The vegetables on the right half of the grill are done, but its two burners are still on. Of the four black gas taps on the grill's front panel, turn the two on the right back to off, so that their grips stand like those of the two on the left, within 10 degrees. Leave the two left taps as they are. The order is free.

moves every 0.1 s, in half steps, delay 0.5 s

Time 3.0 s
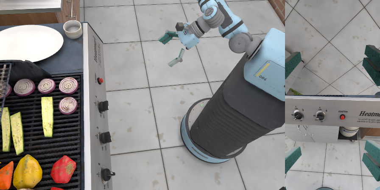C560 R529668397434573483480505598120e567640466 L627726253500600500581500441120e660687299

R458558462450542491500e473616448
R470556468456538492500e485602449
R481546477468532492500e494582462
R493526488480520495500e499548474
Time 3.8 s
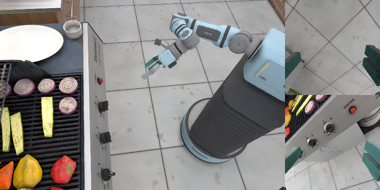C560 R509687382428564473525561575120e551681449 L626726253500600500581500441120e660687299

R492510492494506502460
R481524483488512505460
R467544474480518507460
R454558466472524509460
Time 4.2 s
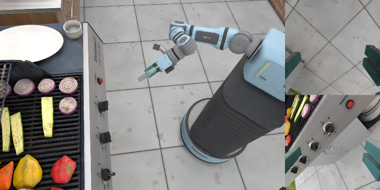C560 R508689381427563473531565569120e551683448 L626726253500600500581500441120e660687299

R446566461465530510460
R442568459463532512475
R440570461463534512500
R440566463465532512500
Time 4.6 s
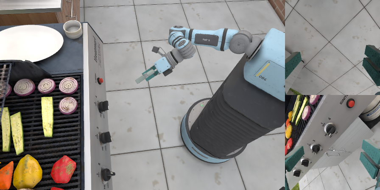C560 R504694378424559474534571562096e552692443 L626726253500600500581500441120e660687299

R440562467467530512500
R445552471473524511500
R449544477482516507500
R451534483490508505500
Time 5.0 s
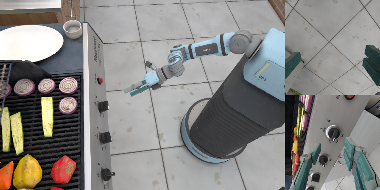C560 R491707370415548478539585534050e560713429 L626726253500600500581500441120e660687299

R455526488494504504500
R460518492
R470512494
R480508497
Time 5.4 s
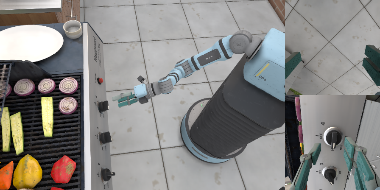C560 R479719364409539486538592511050e566720415 L626726253500600500581500441120e660687299

R492504498
R498502500
hold
hold
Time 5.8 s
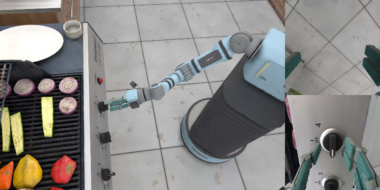C560 R470723362408537487537593508050e564718410 L626726253500600500581500441120e660687299

R500500500496500498474
R502500502492500498460
R502498502494500498460
R500498502498500500466
hold
R500500500498502500500
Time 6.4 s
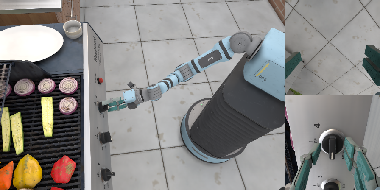C560 R469724362408537487536593508050e564717410 L626726253500600500581500441120e660687299

R500500500488506497500
R500500500474512497500
R500500500454520492500
R500500500437528489500
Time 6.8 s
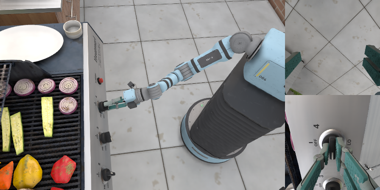C560 R469724362409538485538593505013e564717411 L626726253500600500581500441120e660687299

R500500500421534486500
R500500500413536485500
R500500500407538485500
R500500500407538485500
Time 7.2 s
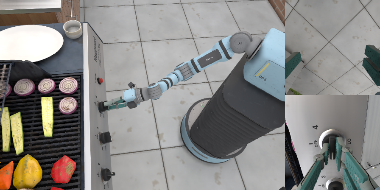C560 R469724362409538485539592495013e564717411 L626726253500600500581500441120e660687299

R500500500415536485500
R500500500425530488500
R498500502442524491500
R498500502460516494500
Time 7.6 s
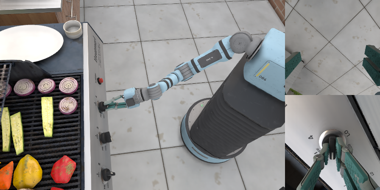C560 R469724362408537486537565434013e564717411 L626726253500600500581500441120e660687299

R498500502480508497500
hold
hold
R498500502502500500521
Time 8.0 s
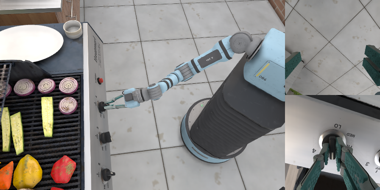C560 R469724362408537486520513403013e564717410 L626726253500600500581500441120e660687299

hold
hold
hold
R504498500500498500516
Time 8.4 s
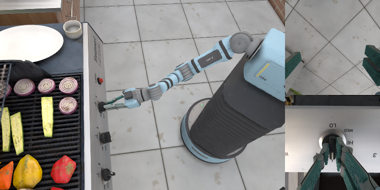C560 R469724362408537486515500401013e564717411 L627726253500600500581500441120e660687299

R516492501
R530488504502500502500
R538484498510496503500
R539484490522490503500
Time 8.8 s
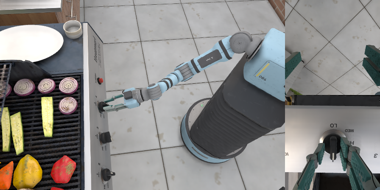C560 R469724362408538486515501401034e564717410 L626726253500600500581500441120e660687299

R533486476542484506500
R526492461559478511500
R523494449573470512500
R521496445581466514500
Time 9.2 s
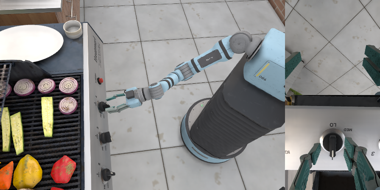C560 R472723362408537486516501401051e565718412 L626726253500600500581500441120e660687299

R519496443583464514500
R517498443583466514500
R513496441585464515500
R511498439587464515500
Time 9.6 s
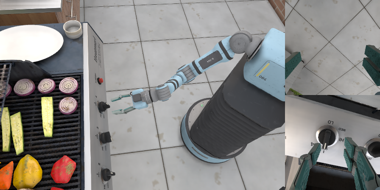C560 R480720356408537486528535411051e569721406 L626726253500600500581500441120e660687299

R509500440585464515500
R507500438585464515500
R503502444577466512500
R501502450567470512500
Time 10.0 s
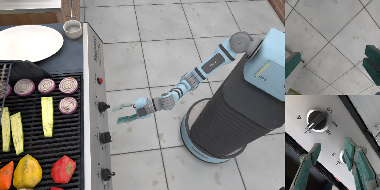C560 R483719344408538486540581456051e572720393 L626726253500600500581500441120e660687299

R496504464548478509500
R489506475532486506500
R473512485516492503500
R460516490
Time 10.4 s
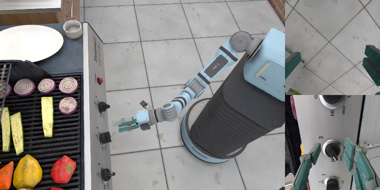C560 R484719333408538487536592513051e574716384 L626726253500600500581500441120e660687299

R462516496
R470512498
R484508499
hold
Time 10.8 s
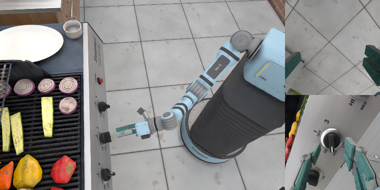C560 R482721325408537487525580554051e573708377 L626726253500600500581500441120e660687299

R498500502
R498500502500500498500
hold
hold
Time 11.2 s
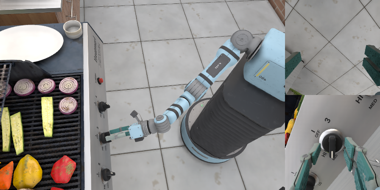C560 R475724323408537487524580555051e570702375 L626726253500600500581500441120e660687299

R500500500498500500474
R502500500496500502460
R502500500498500502460
R500500500500500500465
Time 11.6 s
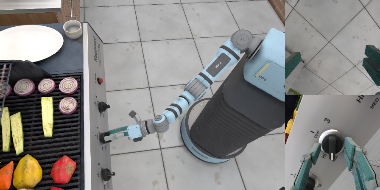C560 R475724323409538486525580555051e569701375 L626726253500600500581500441120e660687299

hold
R500500500498502500500
R500500500488506497500
R500500500476510497500
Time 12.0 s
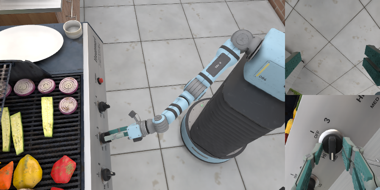C560 R475724323408538486525581554035e569702375 L626726253500600500581500441120e660687299

R500500502458518494500
R500500502442524491500
R500500502429530488500
R500500500419534486500
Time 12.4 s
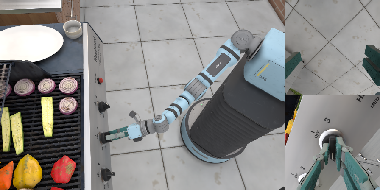C560 R475724323408537486525581553013e570701375 L626726253500600500581500441120e660687299

R500500500415534485500
R500500500415534485500
R500500500415534485500
R500500502415534485500
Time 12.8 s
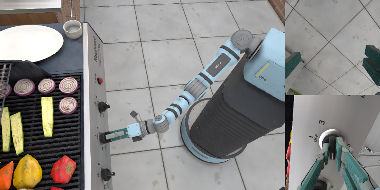C560 R475724323408537486534592519013e570702375 L626726253500600500581500441120e660687299

R500500502415534485500
R500500502417534486500
R500500502421532488500
R500500502433526488500
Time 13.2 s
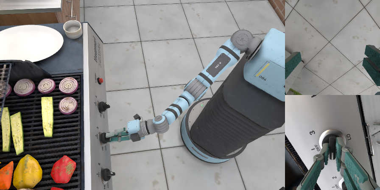C560 R475724323408537486540584462013e570701374 L626726253500600500581500441120e660687299

R500500502448520491500
R500500502464514494500
R500500502482508497500
hold
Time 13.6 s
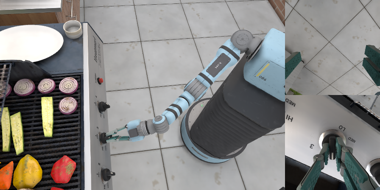C560 R475724323408538486527534410013e569701374 L626726253500600500581500441120e660687299

hold
hold
R500500502500500500521
hold
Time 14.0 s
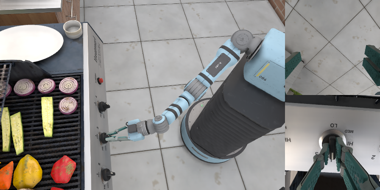C560 R475724323408538486515501401013e569701374 L626726253500600500581500441120e660687299

hold
hold
hold
hold
R508496500502500500540
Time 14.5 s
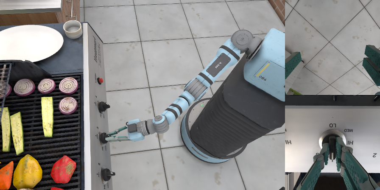C560 R475724323408538486515500401020e569701375 L626726253500600500581500441120e660687299

R520490503500500500540
R540482506500500500540
R561474511500500502540
R577468514500500502540
R581466514500502502532
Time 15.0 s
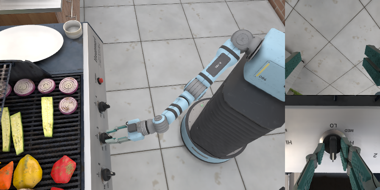C560 R475724323408538486515500401034e569701375 L626726253500600500581500441120e660687299

R573470514
R557476511
R534486508
R514494505
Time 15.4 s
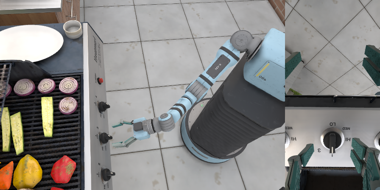C560 R485720325409538485516500401095e577713378 L626726253500600500581500441120e660687299

hold
R500498500
hold
hold
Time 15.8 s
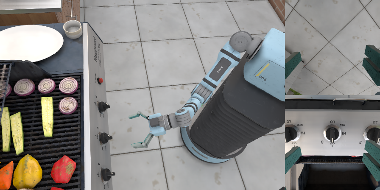C560 R498714327408537485516500401120e584719379 L627726253500600500581500441120e660687299

hold
hold
hold
hold
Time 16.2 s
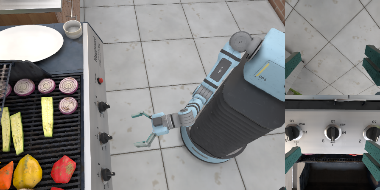C560 R500714327408537486515501401120e585719378 L626726253500600500581500441120e660687299

hold
hold
hold
hold
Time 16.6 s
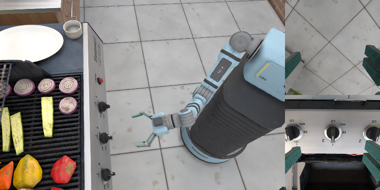C560 R500713327408537486515501401120e585719378 L626726253500600500581500441120e660687299

hold
hold
hold
hold
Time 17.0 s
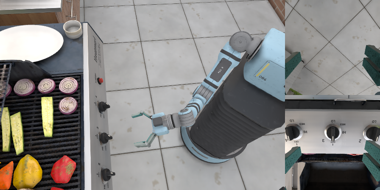C560 R500713327408537486515501401120e585719378 L626726253500600500581500441120e660687299

done
